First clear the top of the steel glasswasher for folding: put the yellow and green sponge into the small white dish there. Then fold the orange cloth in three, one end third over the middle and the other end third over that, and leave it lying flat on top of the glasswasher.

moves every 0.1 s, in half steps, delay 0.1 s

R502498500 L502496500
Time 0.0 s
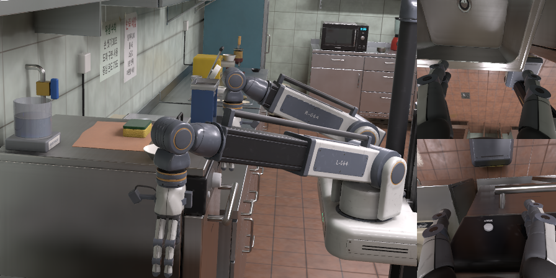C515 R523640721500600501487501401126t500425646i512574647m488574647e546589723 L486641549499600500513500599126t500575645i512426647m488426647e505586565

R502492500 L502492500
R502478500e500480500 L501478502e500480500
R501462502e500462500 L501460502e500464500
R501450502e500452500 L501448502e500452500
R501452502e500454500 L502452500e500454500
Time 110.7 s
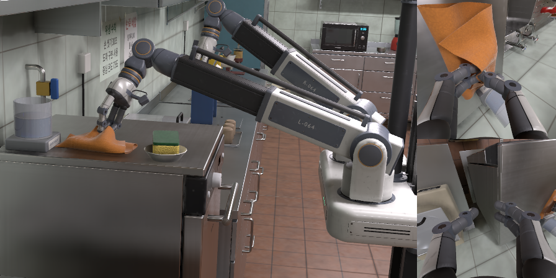C515 R496590764478592468482464408028t500477646i512522647m488522647e529546773 L433605659458575449474436428000t500491640i512485644m488483645e483567683

hold
L509498504499500498500
L514498510497500495500
L515498514498498493500
L514498512498498493500
L514498512498498493500
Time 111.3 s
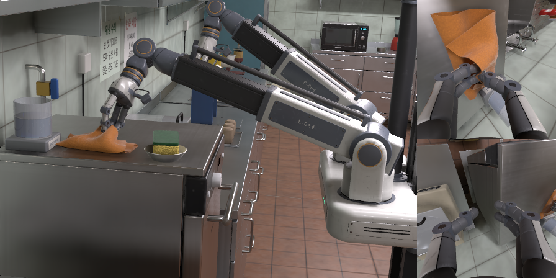C515 R496590764478592468482464408028t500477646i512522647m488522647e529546773 L436605661461575447472436429000t500491640i512485644m488483645e483566686

L514500510498500493500
L509498506
hold
hold
hold
L502488499499502506500
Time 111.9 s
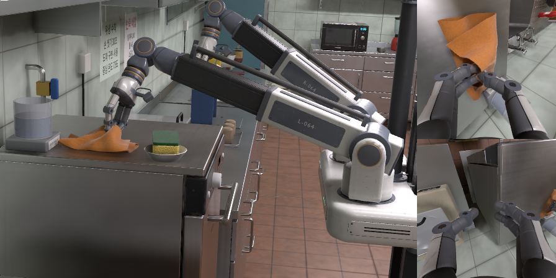C515 R496590764478592468482464408028t500477646i512522647m488522647e529546773 L437606663463576446470436430000t500491640i512485644m488484645e483566688

L501478496498504510500
L501472496497506514500
L499472496497506514500
L495476497497506514500
L490478498495506513500
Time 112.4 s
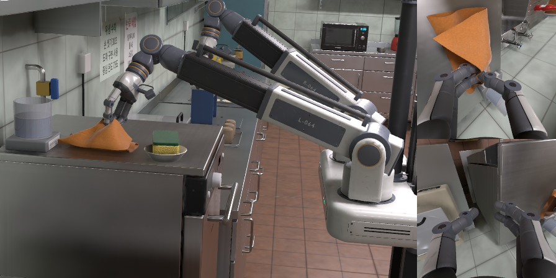C515 R496590764478592468482464408028t500477646i512522647m488522647e529546773 L437600662454571446473431432000t500491640i512485644m488484645e487565687

L481484502495504513500
L474490504495504511500
L472494505496502509500
L476496504496502507500
L487496503
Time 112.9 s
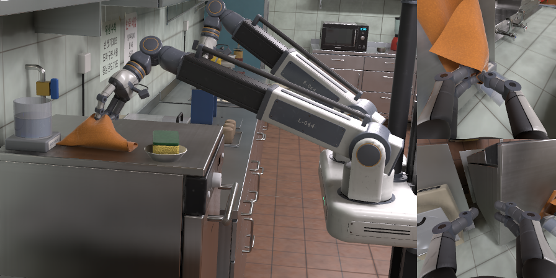C515 R496590764478592468482464408028t500477646i512522647m488522647e529546773 L430598663446564445478426436000t500491640i512485644m488484645e487566689

hold
hold
hold
L502498499
hold
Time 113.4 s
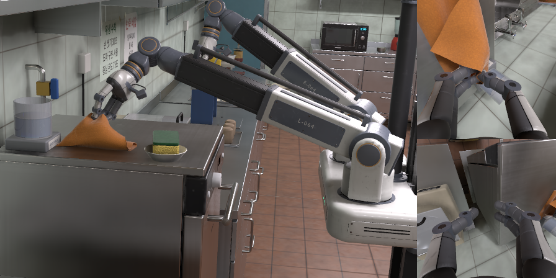C515 R496590764478592468482464408028t500477646i512522647m488522647e529546773 L429598663445563445478426437000t500491640i512485644m488484645e486566689

hold
hold
hold
L509500498500498498500
L514502495503496495500
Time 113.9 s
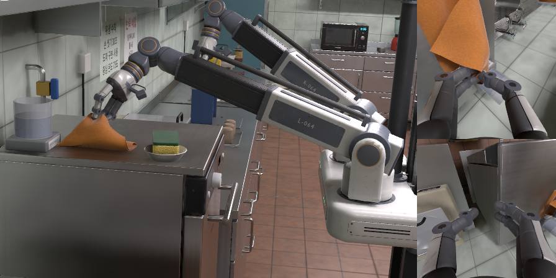C515 R496590764478592468482464408028t500477646i512522647m488522647e529546773 L429598663445563445478426437000t500491640i512485644m488484645e485566689

L514504493504496493500
L514504493502496492500
L514504493502496492500
L516504494502494492500
L516504494502494492500
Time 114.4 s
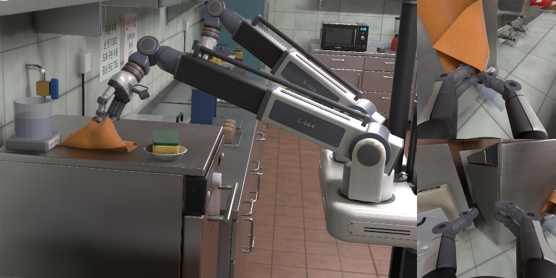C515 R496590764478592468482464408028t500477646i512522647m488522647e529546773 L432600662452568444476429434000t500491640i512485644m488484645e485566688

L514506495501496494500
L514506493501496494500
L514508493502494492500
L512508495502494492500
L512508495502496492500
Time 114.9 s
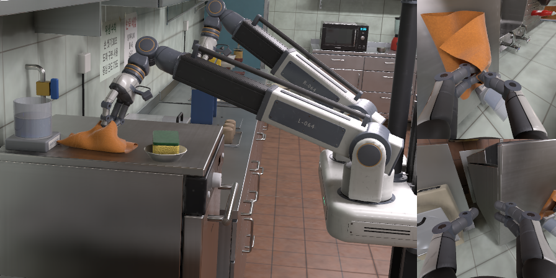C515 R496590764478592468482464408028t500477646i512522647m488522647e529546773 L436602660459571443475431432000t500491640i512485644m488484645e484566688

L514508493502496492500
L514510493502496492500
L512510495502494492500
L512510495502494492500
L510508494503496495500
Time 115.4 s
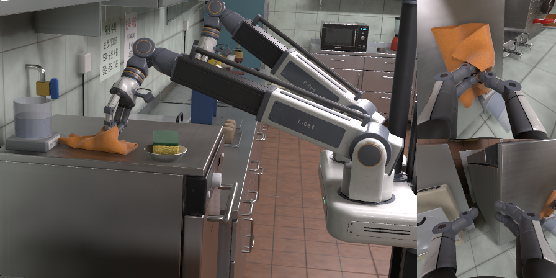C515 R496590764478592468482464408028t500477646i512522647m488522647e529546773 L438605659466575443473434430000t500491640i512485644m488484645e483567687

L512508495501496494500
L507504496
hold
hold
hold
L497498505502500500500
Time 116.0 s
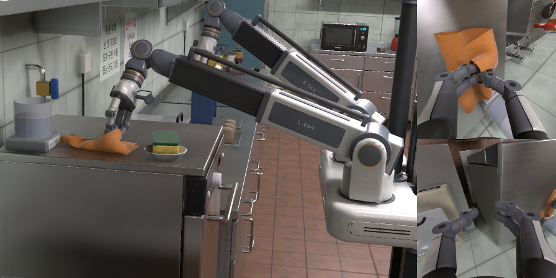C515 R496590764478592468482464408028t500477646i512522647m488522647e529546773 L440607658470576443473435429000t500491640i512485644m488484645e481567686

L489500510
L485502513502502500500
L482500514
L484498515501502502500
L486498515
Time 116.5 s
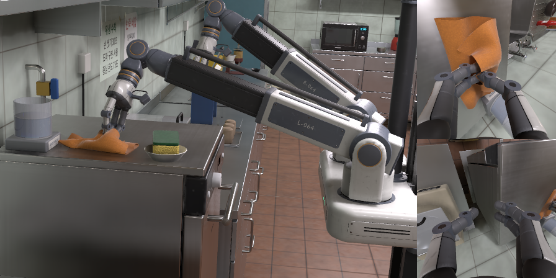C515 R496590764478592468482464408028t500477646i512522647m488522647e529546773 L436608661469577444472436428000t500491640i512485644m488484645e479568688

L488498516
L487498518501500502500
L487496518501500504500
L490496514
L494496509
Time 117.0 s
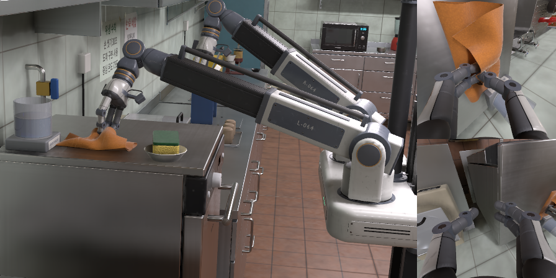C515 R496590764478592468482464408028t500477646i512522647m488522647e529546773 L432608666467576444474436428000t500491640i512485644m488484645e475568692

hold
hold
hold
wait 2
L511496498500498500500
L517496496500496500500
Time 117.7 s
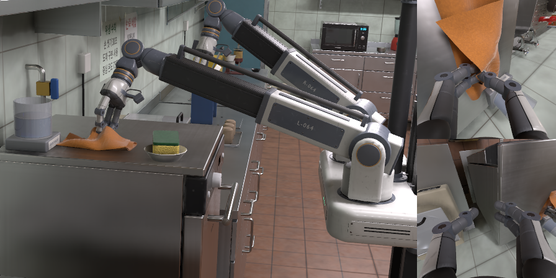C515 R496590764478592468482464408028t500477646i512522647m488522647e529546773 L431608667467576444474436428000t500491640i512485644m488484645e475568693

L519498497498494500500
L519498497499494498500
L517498498499494498500
L517498498500494498500
L511498498
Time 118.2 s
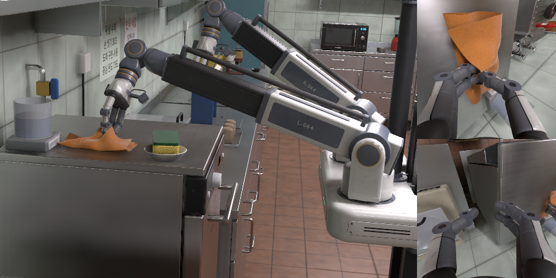C515 R496590764478592468482464408028t500477646i512522647m488522647e529546773 L435608666471576442476436427000t500491640i512485644m488484645e476568693

L505496497500498500500
L502496499
hold
Lt500487491
Lt500497496i500506498m500512496
L502496499t500517503i500499501m500502499
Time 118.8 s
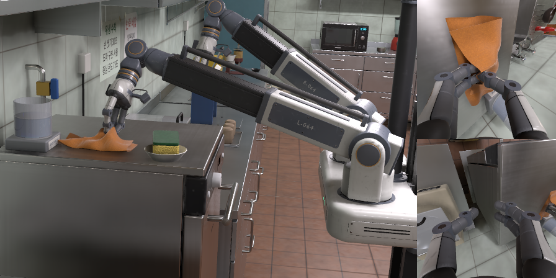C515 R496590764478592468482464408028t500477646i512522647m488522647e529546773 L436608666472576442477436427000t500491640i512485644m488484645e477568693

Lt500528505i500494503m500495501
Lt500527506i500492503m500492502
Lt500520503
Lt500509501
Lm500499500
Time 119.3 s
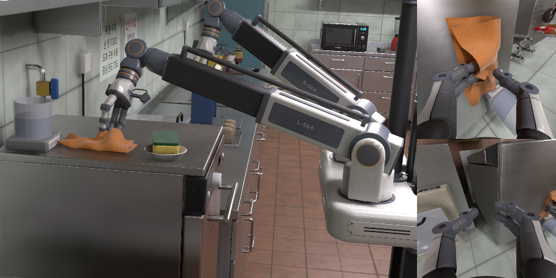C515 R496590764478592468482464408028t500477646i512522647m488522647e529546773 L436608666472576442477436427026t500522645i512479647m488478647e477568693

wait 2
L504496501
L505490512
L509486523502500500500
L512478528508500500500
L512474526519502498500
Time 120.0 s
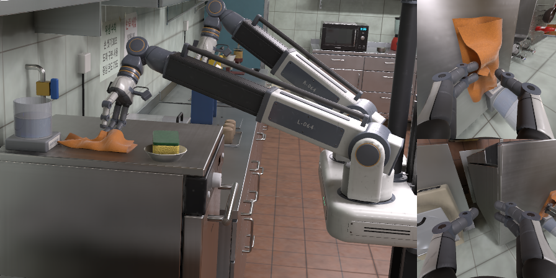C515 R496590764478592468482464408028t500477646i512522647m488522647e529546773 L437606669472577443477437426028t500524646i512478647m488478647e477566695

L509468515532504497500
L503466503542506498500
L503466497544506498500
L503472497538504497500
L502478499530502497500
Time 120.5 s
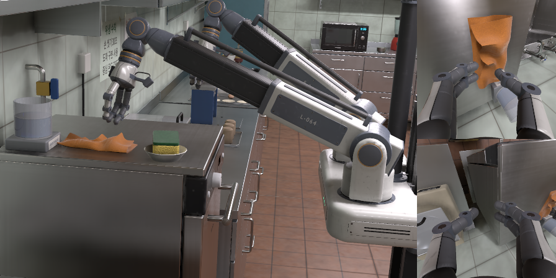C515 R496590763478592468482464408028t500477646i512522647m488522647e529546773 L438599672472591470473462411028t500524646i512478647m488478647e478554686

L502484499521502499500
L502488499
hold
hold
hold
L505500495510486500500t500508500i500492500m500492500
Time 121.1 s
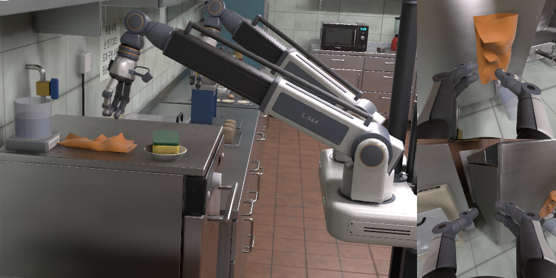C515 R496590764478592468482464408028t500477646i512522647m488522647e529546773 L438597673473594481472474408028t500524646i512478647m488478647e478549679

L508500492521468499500t500516500i500483500m500483500
L509500488530452497500t500523500i500477500m500477500
L510502486534444494500t500520500i500480500m500480500
L512502484539440491500
L512502484542440490500
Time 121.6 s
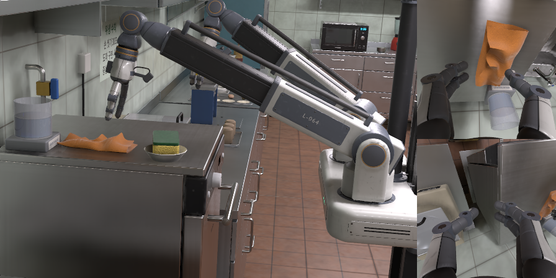C515 R496590764478592468482464408028t500477646i512522647m488522647e529546773 L440598671479597492501493400072t500545646i512457647m488457647e476548671

L510502484540440487500
L508504483536440486500
L504504484526436488500
L501506488515434491500
L496506491504432493500
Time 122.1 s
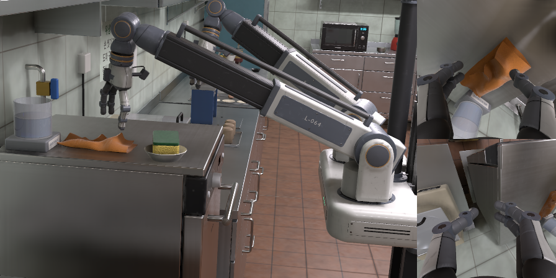C515 R496590763478592468482464408028t500477646i512522647m488522647e529546773 L442599667487598516554520418082t500551646i512451647m488451647e473549656

L494506490499432494500
L492506492497434495500
L494508492497436497500
L496514493496444499500
L498522493498454501500
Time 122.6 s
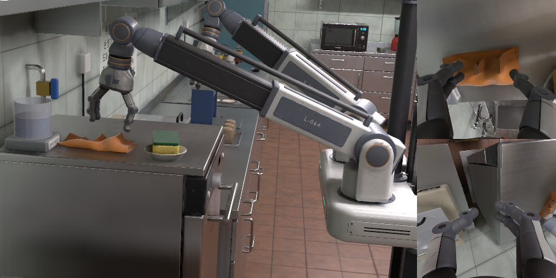C515 R496590763478592468482464408028t500477646i512522647m488522647e529546773 L439602665485598508592517464082t500551646i512451647m488451647e473551658

L499530496498474500500
L500534498499490496500
L500532500499498496500
L502526500499500496500
L502514500
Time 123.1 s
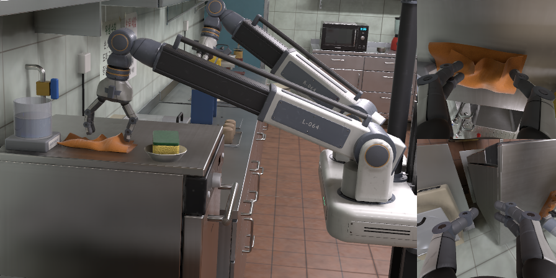C515 R496590763478592468482464408028t500477646i512522647m488522647e529546773 L438610664485599503598515485082t500551646i512451647m488451647e471557660

hold
L502498499
hold
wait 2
L502500500498500501500
hold
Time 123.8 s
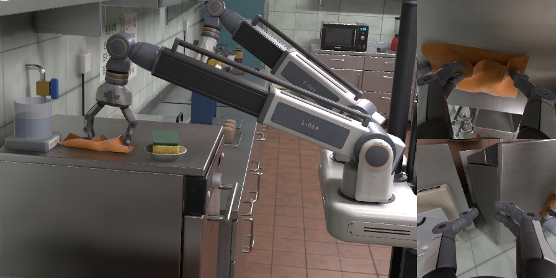C515 R496590764478592468482464408028t500477646i512522647m488522647e529546773 L438612664487599503598513484082t500551646i512451647m488451647e471559660

L504500499500500500500t500499499
L511502498501500496500
L519504498499498494500
L523502499498498491500t500501500
L525502500498498491500
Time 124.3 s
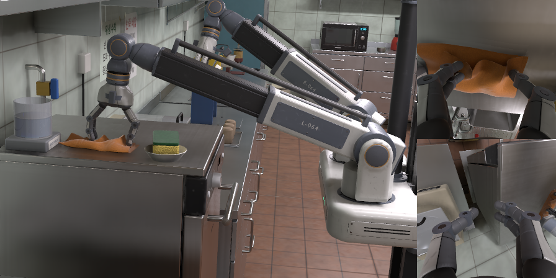C515 R496590763478592468482464408028t500477646i512522647m488522647e529546773 L441613664490599501598510485080t500549645i512451647m488451647e471560661

L527502500498500489500t500502501
L528502503498500489500
L526500511t500502501
L524498520501498496500t500502500
L522498526
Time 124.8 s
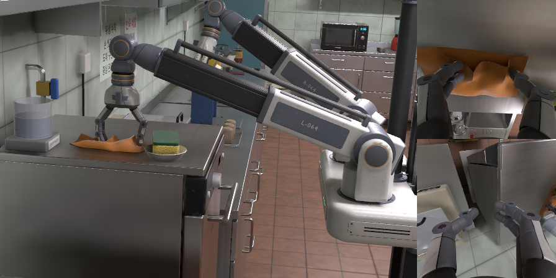C515 R496590763478592468482464408028t500477646i512522647m488522647e529546773 L447614666498600500599502485082t500551646i512451647m488451647e472560662

L520500529500500500500
L518500527
L515498522
L509498513
Lt500500499m500499499
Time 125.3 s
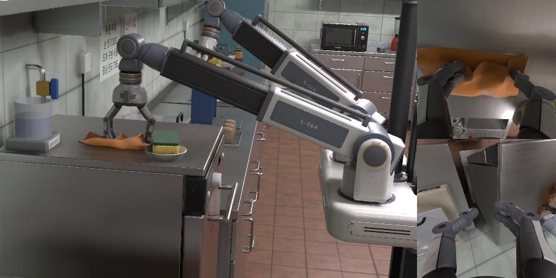C515 R496590763478592468482464408028t500477646i512522647m488522647e529546773 L451614672498600500599502486083t500551646i512451647m488451647e476560668

Lt500499500
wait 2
Lt500504500i500495499m500496500
L496498501500502502500t500514499i500485499m500488500
L489498502501504502500t500517499i500483499m500487500
L487498503501504502500t500516498i500490500m500491500
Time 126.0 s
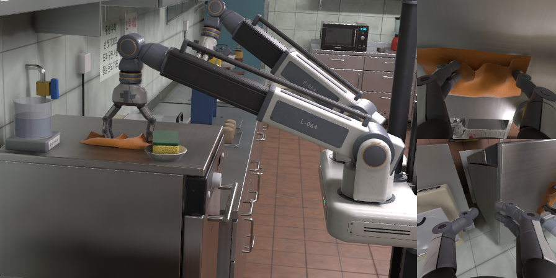C515 R496590764478592468482464408028t500477646i512522647m488522647e529546773 L451614673498600500599502485099t500559645i512442647m488443646e476560669

L487498503t500511498i500498500
Lt500506499
Lt500501500
hold
Lt500497501
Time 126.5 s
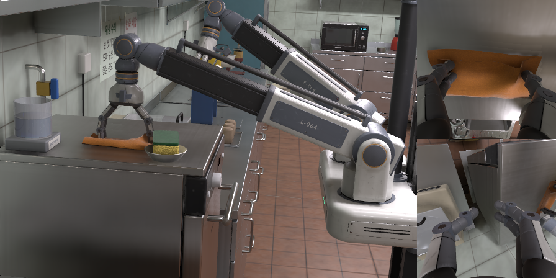C515 R496590763478592468482464408028t500477646i512522647m488522647e529546773 L448614673497600501599503484118t500572644i512437646m488437646e474560669

Lt500496502
Lt500495502
Lt500494502i500503501m500503501
Lt500493502i500504501m500504501
L500500500500500500500t500497502i500500501m500500501
L498500500499500498500t500504501i500492501m500492501
Lt500508500i500489500m500487500
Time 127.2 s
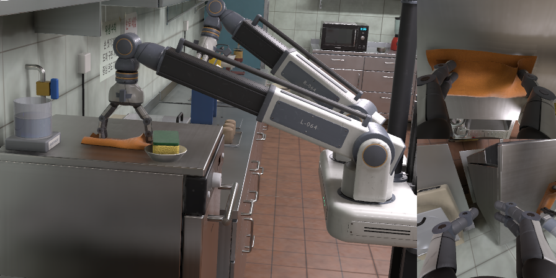C515 R496590763478592468482464408028t500477646i512522647m488522647e529546773 L448614673498600500599502484111t500566646i512438647m488438647e474560669

Lt500508499i500490499m500490499
Lt500507498m500493498
Lt500505498
Lm500497499
Lm500498499
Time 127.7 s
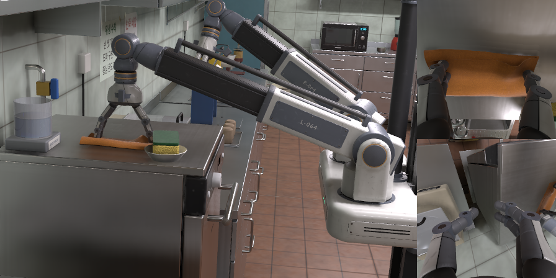C515 R496590763478592468482464408028t500477646i512522647m488522647e529546773 L448614673499600500599501484126t500576645i512426647m488425646e472560669

Lm500499500
Lm500501500
L502496499t500499501m500502501
L502486499
L502480499
L502482500t500499500
Lt500499500
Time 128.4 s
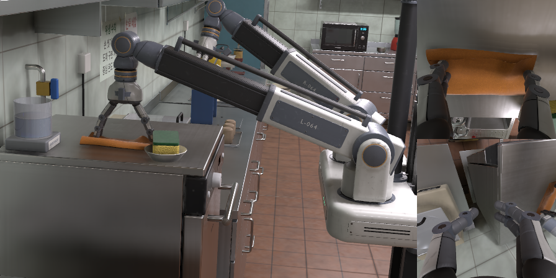C515 R496590763478592468482464408028t500477646i512522647m488522647e529546773 L448612673499600500599501484126t500577645i512426647m488426647e473559669

Lt500499500
L504498499
hold
hold
L508496510500496500500t500495500i500505500m500505500
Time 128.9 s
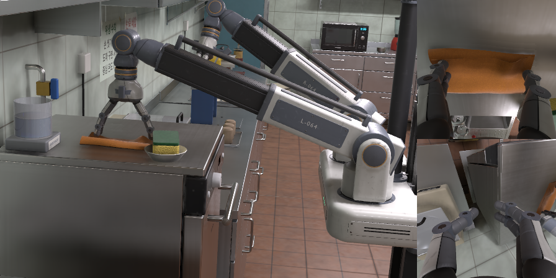C515 R496590763478592468482464408028t500477646i512522647m488522647e529546773 L448611673499600500599501484126t500575645i512426647m488426647e473558669

L512494517500492500500
L511496515t500495500i500504500
L507500504t500498501m500501500
L504508499t500489503i500508502m500508502
L502512499t500497501i500503501m500502501
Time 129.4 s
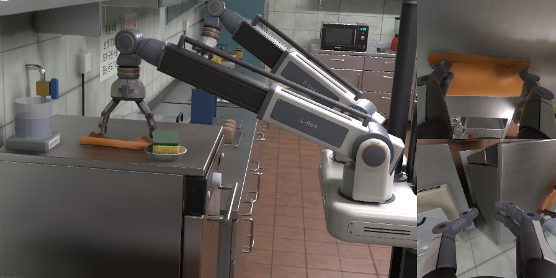C515 R496590764478592468482464408028t500477646i512522647m488522647e529546773 L450611676499600500599501487121t500569646i512431647m488431647e474558672

L502510500t500490502i500508502m500508502
L502504500t500502499i500500499m500500499
Lt500497500i500503500m500503500
L500500498t500495500i500504500m500504500
Lt500496500i500503500m500503500
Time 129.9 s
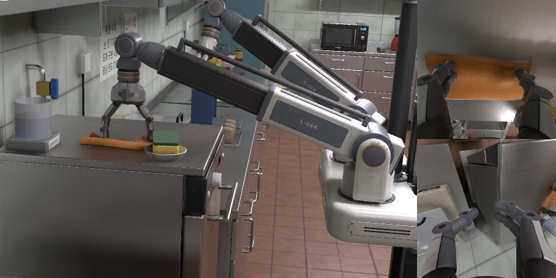C515 R496590764478592468482464408028t500477646i512522647m488522647e529546773 L450613676499600500599501487108t500562647i512438648m488437648e474560672

L502500499t500499500i500501500
Lt500500499i500500499m500500499
Lt500501499i500499499m500499499
L506500499t500504499i500496499m500497499
L509500498t500509500i500491500m500492500
L509498498t500509500i500488499m500489499
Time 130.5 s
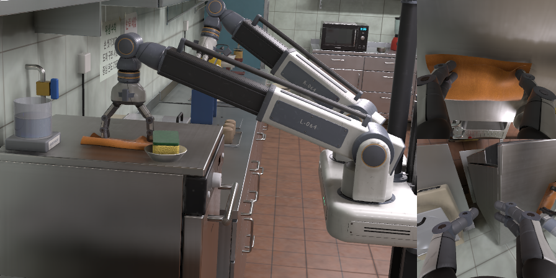C515 R496590764478592468482464408028t500477646i512522647m488522647e529546773 L450614676499600500599501487108t500563646i512438647m488437647e474560672

Lt500510499m500490499
Lt500509498m500493499
Lt500507498i500498500m500498500
hold
Lt500501500
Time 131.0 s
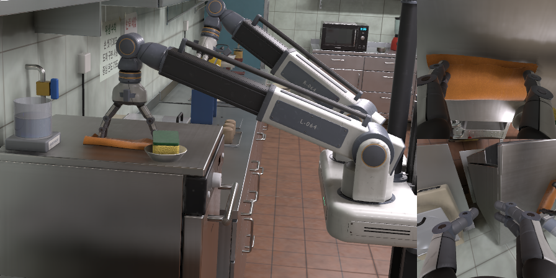C515 R496590764478592468482464408028t500477646i512522647m488522647e529546773 L451614676499600500599501487126t500577645i512427646m488425646e475560672

Lt500498501
L502494499t500497501
L502478499
L502458499
L510438500
L520428503
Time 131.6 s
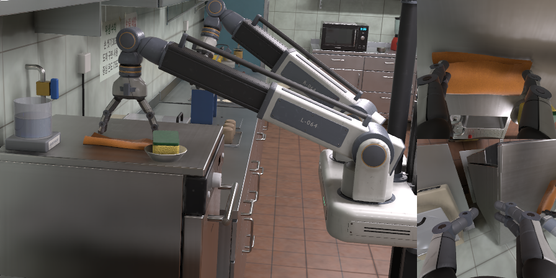C515 R496590763478592468482464408028t500477646i512522647m488522647e529546773 L451608676499600500599501487126t500574645i512426647m488426646e475557671

L539422508501498502500
L557422512501498504500
L567422514502500511500
L567424514503500515500
L561434511504500516500
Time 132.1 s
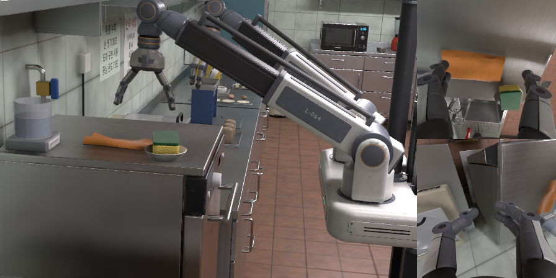C515 R496590764478592468482464408028t500477646i512522647m488522647e529546773 L462589678493600501599507488126t500574645i512426647m488426646e486541673

L551444508505500514500
L540458506504500509500
L528470505501500506500
L514482501
hold
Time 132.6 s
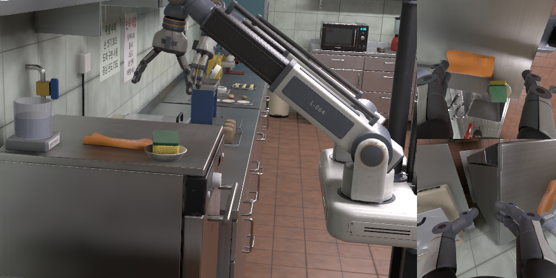C515 R496590763478592468482464408028t500477646i512522647m488522647e529546773 L473577681483599503598517488126t500574645i512426647m488426646e503531673

L502498499
L502498499502500500500
hold
hold
hold
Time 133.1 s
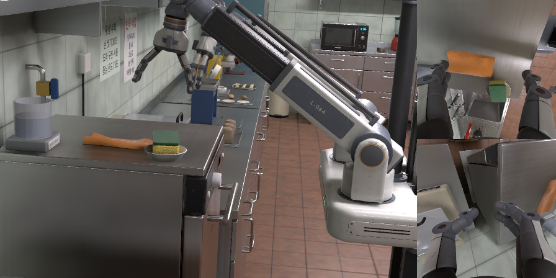C515 R496590763478592468482464408028t500477646i512522647m488522647e529546773 L473577681483598504598517488126t500574645i512426647m488426646e504531673

hold
hold
hold
hold
hold
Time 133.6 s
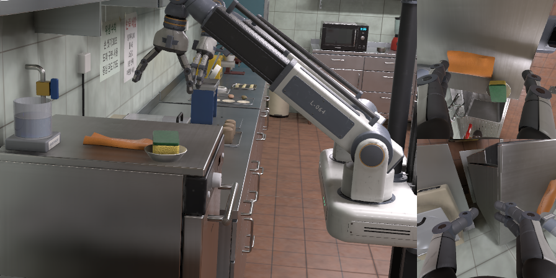C515 R496590764478592468482464408028t500477646i512522647m488522647e529546773 L473577681483598504598517488126t500574645i512426647m488426646e504531673

hold
hold
hold
hold
hold
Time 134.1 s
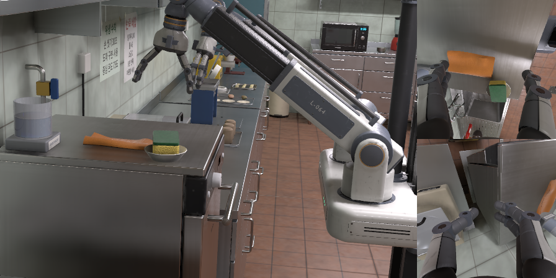C515 R496590764478592468482464408028t500477646i512522647m488522647e529546773 L473577681483598504598517488126t500574645i512426647m488426646e504531673

done
